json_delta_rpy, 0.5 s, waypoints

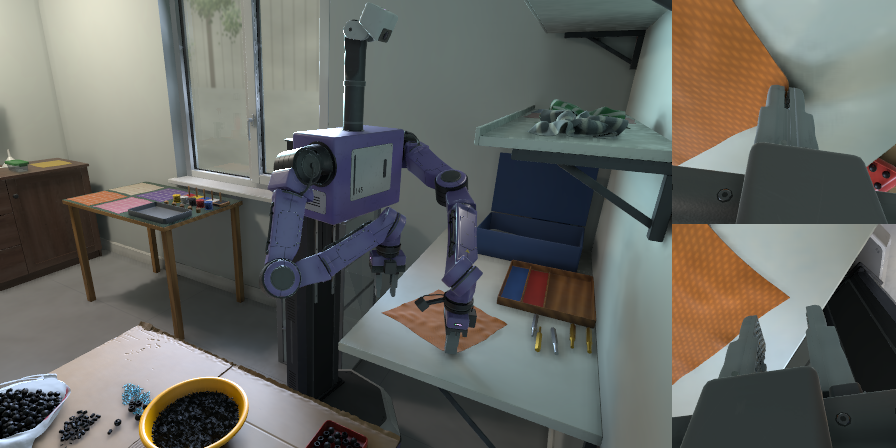R 256 -80 79, -1 1 -100, -67 -74 0, 33. L 488 -115 21, -5 7 -100, 52 -85 -8, 2. Base. Camera 842 -967 651, -62 71 -33, 75 67 2

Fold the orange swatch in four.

{"right": {"position": {"x": -0.5, "y": -6.9, "z": -4.4}, "rotation": {"roll": -1.3, "pitch": 0.0, "yaw": -1.5}}, "left": {"position": {"x": -0.2, "y": 0.0, "z": 0.2}, "rotation": {"roll": 0.0, "pitch": -0.1, "yaw": 0.1}, "grip": 0.00}, "base": {"forward": -0.2, "left": 0.0, "turn_left": 0.0}}
